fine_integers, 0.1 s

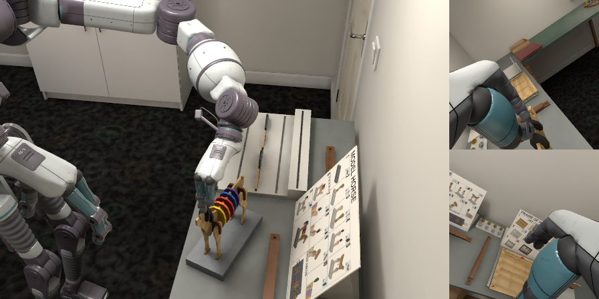R 600 -478 533, 1 0 -100, 100 0 1, 119, tips 21 -14 152, 30 130 154, 6 130 155. L 718 -130 245, -5 -27 -96, -1 96 -27, 0, tips 23 -43 152, 25 -68 155, 9 -56 79. Base. Camera 1032 -919 1152, -24 72 -65, 95 30 -2
59967,-47848,53267,22186,22218,85,11900,2130,-1358,15191,2993,12960,15360,575,13027,15451,71758,-12961,24543,95,-30661,4175,0,2273,-4312,15196,2460,-6834,15507,872,-5600,7896,0,0,0

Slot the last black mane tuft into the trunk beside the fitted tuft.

59974,-47845,53263,22186,22218,84,11900,2124,-1353,15192,2996,12954,15362,572,13022,15453,71731,-12942,24560,95,-30661,4172,521,2265,-3590,15200,2465,-6790,15500,855,-5519,7955,3,7,0
